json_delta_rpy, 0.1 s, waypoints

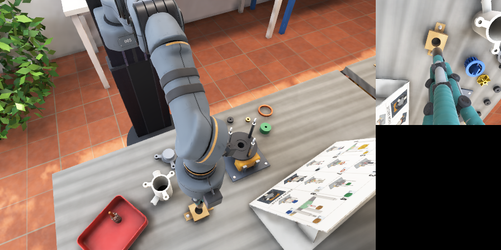R 720 -5 975, 1 0 -100, -50 -86 0, 7. Base. Camera 894 -88 1581, -55 20 -81, 39 92 -4

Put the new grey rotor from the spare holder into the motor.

{"arm": {"position": {"x": -22.5, "y": 36.6, "z": 83.5}, "rotation": {"roll": 0.1, "pitch": 0.6, "yaw": 0.8}, "grip": 0.00}, "base": {"forward": 0.0, "left": 0.6, "turn_left": 0.0}}
